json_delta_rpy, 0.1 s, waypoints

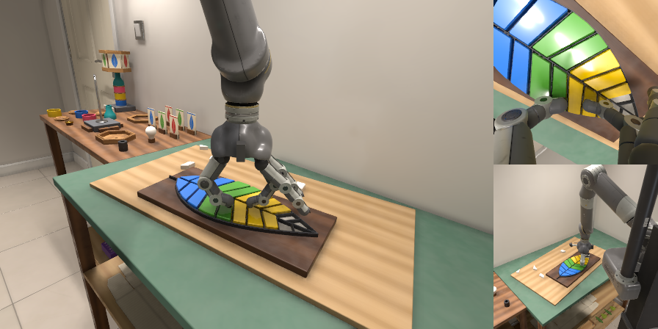R 501 154 56, 4 -1 -100, 95 -31 4, 25, tips 0 -26 159, 30 123 158, 0 22 161, -30 123 158. Base. Camera 356 -275 339, 31 87 -39, 95 -31 6

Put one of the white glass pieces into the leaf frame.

{"arm": {"position": {"x": -1.1, "y": 60.3, "z": 29.5}, "rotation": {"roll": -0.1, "pitch": -0.1, "yaw": 9.1}, "thumb": {"thumb_x": 0.0, "thumb_y": 1.6, "thumb_z": -0.5}, "index": {"index_x": 0.0, "index_y": 1.2, "index_z": -1.1}, "middle": {"middle_x": 0.0, "middle_y": 0.1, "middle_z": -0.1}, "ring": {"ring_x": 0.0, "ring_y": 1.2, "ring_z": -1.1}}}
